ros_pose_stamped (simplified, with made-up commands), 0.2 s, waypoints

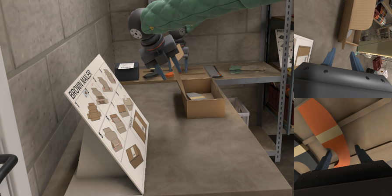R 709 -504 33, 0 0 -100, -97 22 0, 73. L 784 164 197, -38 -43 -82, -91 3 41, 45. Base. Camera 837 1195 463, 3 -95 -32, -100 -1 -6
right_pose: {position: {x: 0.7086, y: -0.5038, z: 0.0331}, orientation: {x: -0.623, y: 0.782, z: 0.000, w: 0.001}}
right_gripper: {position: 0.0728}
left_pose: {position: {x: 0.7837, y: 0.1640, z: 0.1974}, orientation: {x: 0.696, y: -0.651, z: 0.010, w: 0.303}}
left_gripper: {position: 0.0453}
base: {forward: 0.0000, left: 0.0000, turn_left: 0.000}

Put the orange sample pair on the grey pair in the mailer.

right_pose: {position: {x: 0.7088, y: -0.5034, z: 0.0333}, orientation: {x: -0.623, y: 0.782, z: -0.001, w: -0.002}}
right_gripper: {position: 0.0328}
left_pose: {position: {x: 0.7840, y: 0.1639, z: 0.1971}, orientation: {x: 0.696, y: -0.651, z: 0.010, w: 0.303}}
